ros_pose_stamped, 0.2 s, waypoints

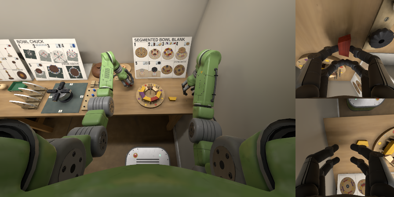R 483 -265 135, 0 0 -100, 0 100 0, 27, tips 18 -21 147, 18 21 147, -18 22 146, -18 -21 147. L 626 132 41, 1 -40 -91, 100 4 0, 20, tips 18 16 147, 18 -20 147, -18 -5 143, -18 6 143. Base. Head 0 60. Camera 101 0 716, 49 0 -87, 0 -100 0
right_pose: {position: {x: 0.4827, y: -0.2654, z: 0.1354}, orientation: {x: -0.001, y: -1.000, z: 0.002, w: 0.002}}
right_gripper: {position: 0.0267}
right_thumb: {thumb_x: 0.0182, thumb_y: -0.0213, thumb_z: 0.1467}
right_index: {index_x: 0.0184, index_y: 0.0213, index_z: 0.1465}
right_middle: {middle_x: -0.0184, middle_y: 0.0217, middle_z: 0.1463}
right_ring: {ring_x: -0.0184, ring_y: -0.0213, ring_z: 0.1467}
left_pose: {position: {x: 0.6256, y: 0.1318, z: 0.0405}, orientation: {x: 0.679, y: 0.705, z: -0.144, w: 0.148}}
left_gripper: {position: 0.0199}
left_thumb: {thumb_x: 0.0183, thumb_y: 0.0159, thumb_z: 0.1470}
left_index: {index_x: 0.0184, index_y: -0.0200, index_z: 0.1473}
left_middle: {middle_x: -0.0184, middle_y: -0.0046, middle_z: 0.1426}
left_ring: {ring_x: -0.0184, ring_y: 0.0064, ring_z: 0.1427}
base: {forward: 0.0000, left: 0.0000, turn_left: 0.000}
head: {pan: 0.000, tilt: 1.052}

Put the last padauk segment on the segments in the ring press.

right_pose: {position: {x: 0.4825, y: -0.2655, z: 0.1355}, orientation: {x: -0.001, y: -1.000, z: 0.001, w: 0.001}}
right_gripper: {position: 0.0268}
right_thumb: {thumb_x: 0.0182, thumb_y: -0.0214, thumb_z: 0.1467}
right_index: {index_x: 0.0184, index_y: 0.0213, index_z: 0.1466}
right_middle: {middle_x: -0.0184, middle_y: 0.0212, middle_z: 0.1464}
right_ring: {ring_x: -0.0184, ring_y: -0.0211, ring_z: 0.1464}
left_pose: {position: {x: 0.6212, y: 0.1054, z: 0.0738}, orientation: {x: 0.654, y: 0.726, z: -0.141, w: 0.157}}
left_gripper: {position: 0.0054}
left_thumb: {thumb_x: 0.0183, thumb_y: -0.0027, thumb_z: 0.1392}
left_index: {index_x: 0.0184, index_y: 0.0080, index_z: 0.1353}
left_middle: {middle_x: -0.0184, middle_y: 0.0074, middle_z: 0.1365}
left_ring: {ring_x: -0.0184, ring_y: -0.0059, ring_z: 0.1370}
base: {forward: 0.0000, left: 0.0002, turn_left: 0.000}
